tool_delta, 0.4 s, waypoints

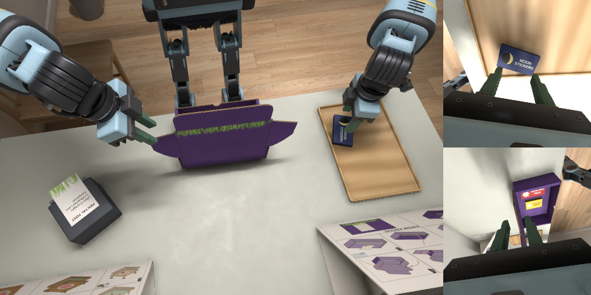R -160 553 296, 42 91 7, -15 -1 99, 30. L 333 703 413, -1 100 0, -12 0 -99, 56. Base. Camera 784, -1 91 42, 100 2 0

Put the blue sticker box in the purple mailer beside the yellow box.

R500500500 L506500512500500510500 B500500500
